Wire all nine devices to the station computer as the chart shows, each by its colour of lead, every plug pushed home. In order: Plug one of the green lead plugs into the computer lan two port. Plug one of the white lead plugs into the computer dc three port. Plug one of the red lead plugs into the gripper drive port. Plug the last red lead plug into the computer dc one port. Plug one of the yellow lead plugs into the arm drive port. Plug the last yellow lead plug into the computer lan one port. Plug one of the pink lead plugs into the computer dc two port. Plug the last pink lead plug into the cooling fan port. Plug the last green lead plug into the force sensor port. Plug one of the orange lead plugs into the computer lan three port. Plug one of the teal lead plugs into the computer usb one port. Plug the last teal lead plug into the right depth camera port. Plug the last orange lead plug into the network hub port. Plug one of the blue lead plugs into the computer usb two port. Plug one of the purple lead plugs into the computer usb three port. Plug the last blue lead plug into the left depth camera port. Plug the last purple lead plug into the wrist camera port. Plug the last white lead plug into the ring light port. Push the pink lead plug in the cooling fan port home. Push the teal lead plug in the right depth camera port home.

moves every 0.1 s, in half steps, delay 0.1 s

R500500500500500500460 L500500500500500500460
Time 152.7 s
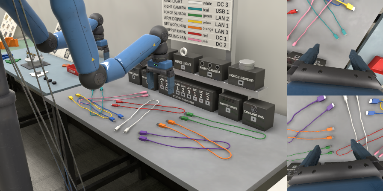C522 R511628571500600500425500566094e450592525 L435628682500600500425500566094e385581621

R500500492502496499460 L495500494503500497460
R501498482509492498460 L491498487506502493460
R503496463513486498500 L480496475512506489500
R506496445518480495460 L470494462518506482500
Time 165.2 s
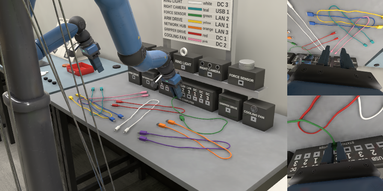C522 R535655620533591527437500577015e486575536 L443616617529594518447500585034e372576549

R513500512
R517498511
R519498514
R520498516
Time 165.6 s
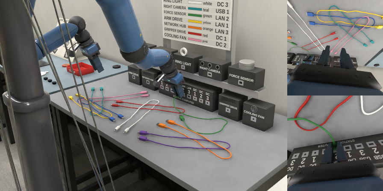C522 R537655622532591526436500577015e488573539 L442616617529594518447500585034e372576549

R519498514
R512498508
R505498504
R497498497
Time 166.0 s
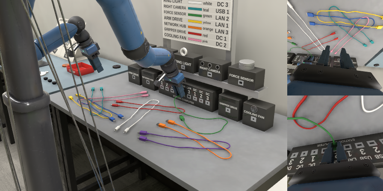C522 R537655623532591526436500577015e488573540 L442616617529594518447500585034e372576549

R495498494
hold
hold
R497498497500500500519
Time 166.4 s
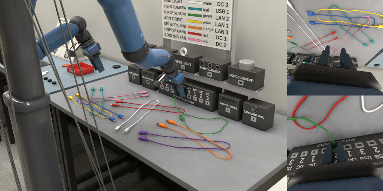C522 R537655623533591527436500577015e488574538 L443616617529594518447500585034e372576549

hold
hold
hold
R497498497
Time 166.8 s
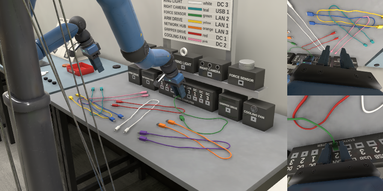C522 R537655622532591527436500577034e487574538 L443616617529594518447500585034e372576549

R490484493
R480468484
R472456462
R470448441500496500500
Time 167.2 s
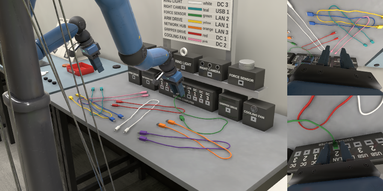C522 R534650619533591527436500577034e483578530 L443616617529594518447500585034e372576549

R480454419498490501500
R498464401496488501500
R511474393495486503500
R518478391495484503500
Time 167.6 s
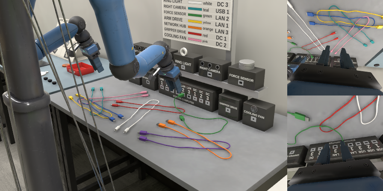C522 R531640600530591528431501572034e477585511 L442616617529594518447500585034e372576549

R521480389493486502500
R521482389493488504500
R519480389494490505500
R519480389495492503500
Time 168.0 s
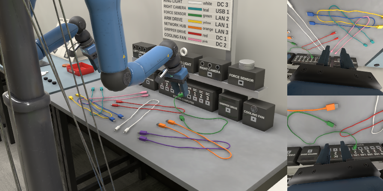C522 R535636576524593527423501564034e469586497 L443616617529594518447500585034e372576549

R521480387495494503500
R523478388497496503500
R526476391497498503500
R528476393
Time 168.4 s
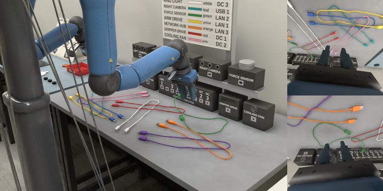C522 R540631551521594526421501561034e461586492 L443616617529594518447500585034e372576549

R530476398500500500500
R529476409
R523482430501500498500
R518490453
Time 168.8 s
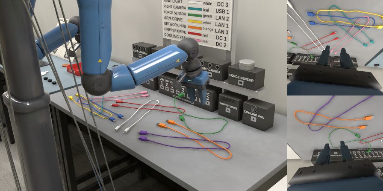C522 R546625531520594527420500561034e458585494 L443616617529594518447500585034e372576549

R511494476
R504498493
hold
hold
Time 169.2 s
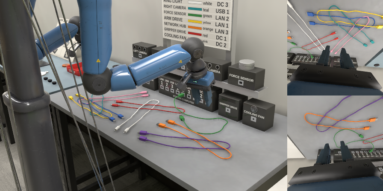C522 R548624526521594527420500561034e459586494 L443616617529594518447500585034e372576549

B500499500
B500493500
B500481500
B500469500
B500461499
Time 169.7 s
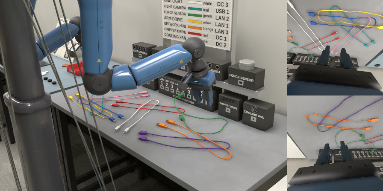C522 R550624523521594526421501561034e464586488 L445617614530594517447501585034e377576543

B500457499
B500458500
B500463500
B500473500
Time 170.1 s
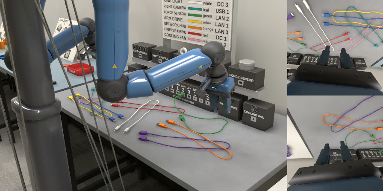C522 R564625506521594527421500561034e475586474 L459616597529594518447500585034e388576529

B500485500
hold
hold
hold
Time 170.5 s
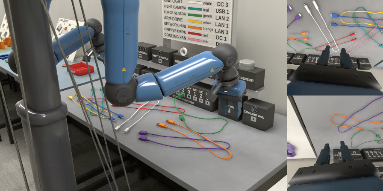C522 R567624503521594527421500561034e478586471 L462616594529594518447500585034e391576526

hold
hold
hold
R501500498
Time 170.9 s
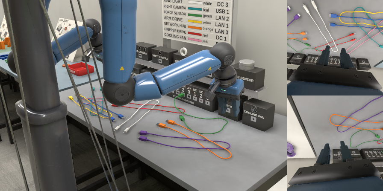C522 R567624503521594527421500561034e478586471 L462616594529594518447500585034e391576526

hold
hold
hold
L503508490501516504500
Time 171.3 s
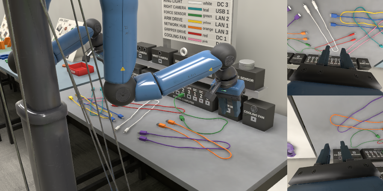C522 R567624503521594527421501561034e478586471 L462616594529594518447500585034e391576526

L509518478500534508500
L509528469500550513500
L508534465500560515500
L508536465498564512500
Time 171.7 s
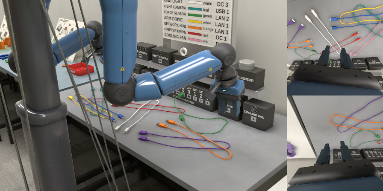C522 R567624503521594527421500561034e478586471 L463621589526596510475497597034e390577530

L506534466498566512500
L505534464499568510500
L505532464497568510500
L504530466496566507500
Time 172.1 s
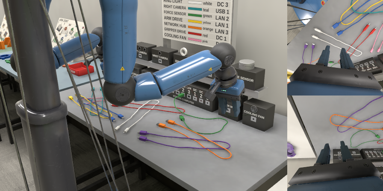C522 R567624503521594527421501561034e478586471 L465629581519598497526498596034e390579535

L502530467494566507500
L499530468494566507500
L500528471493568504500
L498528472491568502500
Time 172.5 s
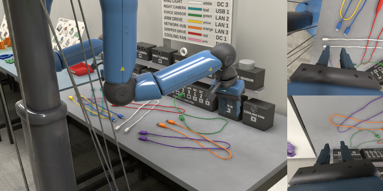C522 R567624503521594527421500561034e478586471 L465636574510598485571504571034e393581540

L498526472489566501500
L496524472487566500500
L495524474488566498500
L495524474487566496500
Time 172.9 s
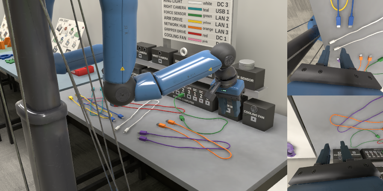C522 R567624503521594527421500561034e478586471 L464642567498597475596508525034e396582544

L495522474483566495500
L494520477480564496500
L494518479481560494500
L497514482485550495500
